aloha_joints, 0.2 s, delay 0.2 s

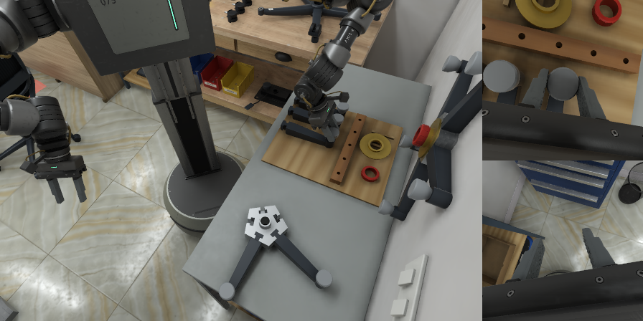R joints 101 29 -147 144 -70 -63 38, 412 -333 173, 55 -13 -82, -23 -97 0, 56. L joints 64 72 -107 124 -60 -62 4, 356 509 79, 36 40 -84, 74 -68 -1, 40. Torso joints 915. Camera 896 90 884, -54 9 -83, 25 97 -7
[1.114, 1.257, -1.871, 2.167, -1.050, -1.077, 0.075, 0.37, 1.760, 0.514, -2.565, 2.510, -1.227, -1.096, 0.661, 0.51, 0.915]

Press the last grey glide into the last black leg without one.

[1.060, 1.268, -1.891, 2.101, -0.825, -1.062, -0.117, 0.26, 1.765, 0.497, -2.566, 2.507, -1.228, -1.085, 0.675, 0.51, 0.914]
